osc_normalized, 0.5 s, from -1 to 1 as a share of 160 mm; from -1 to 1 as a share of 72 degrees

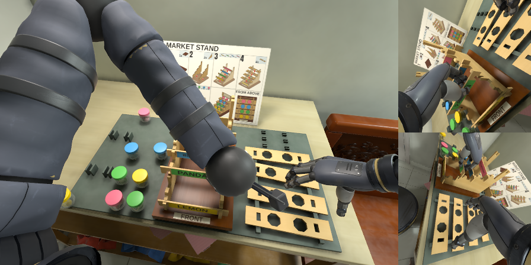R 421 -140 937, 0 0 -100, 26 97 0, 96, tips 15 -12 123, 21 106 124, 4 106 125, -13 107 122, -28 104 102. L 387 105 935, -4 37 -93, -100 0 4, 0, tips 15 -42 123, 23 -59 125, 6 -54 125, -10 -43 56, -22 -42 51. Base. Head 22 46. Camera 125 30 1374, 64 26 -72, 38 -93 0

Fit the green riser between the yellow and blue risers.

[0.000, 0.000, 0.000, 0.000, 0.000, 0.000, -1.00, 0.000, 0.000, 0.000, 0.000, 0.000, 0.000, 0.000, 0.000, 0.000, 0.000, 0.000, 0.000, 0.000, 0.000, 0.000, -0.002, -0.006, -0.093, 0.000, 0.000, 0.000, 1.00, 0.000, 0.000, 0.000, 0.000, 0.000, 0.000, 0.000, 0.000, 0.000, 0.000, 0.000, 0.000, 0.000, 0.000, 0.000, 0.000, 0.000, 0.000, 0.000, 0.000]
